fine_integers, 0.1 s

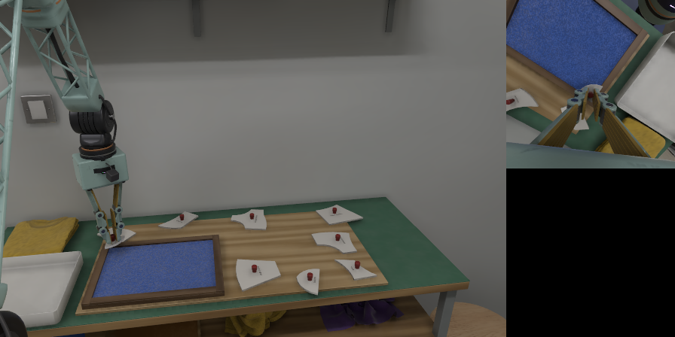R 606 -90 85, -1 0 -100, -43 90 1, 13. Base. Camera -423 -347 691, 91 -13 -39, -15 -99 -1
60581,-8960,8503,6900,-30590,-70,1279,0,0,0

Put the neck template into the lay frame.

60574,-8957,8467,6924,-30612,-46,0,10,-4,-1
